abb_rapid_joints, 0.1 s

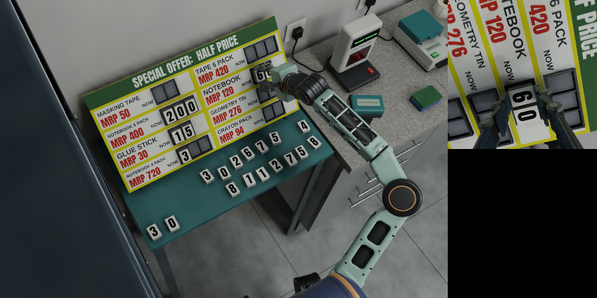R joints 65 54 96 83 -67 50 -74, 721 -100 187, 75 14 -64, 63 12 77, 41. Torso joints 178. Base. Camera -84 331 1334, 45 -17 -87, -33 -94 2
MoveAbsJ [64.9,54.0,95.6,83.4,-66.8,49.7,-74.0], vmax, fine, tool0;
g_MoveTo 40.7;
Set_torso [177.9];
Set_base [0.0,0.0,0.0];

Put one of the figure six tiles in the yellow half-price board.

MoveAbsJ [64.9,54.4,95.5,83.4,-66.8,49.2,-73.9], vmax, fine, tool0;
g_MoveTo 50.9;
Set_base [0.0,-0.2,0.0];
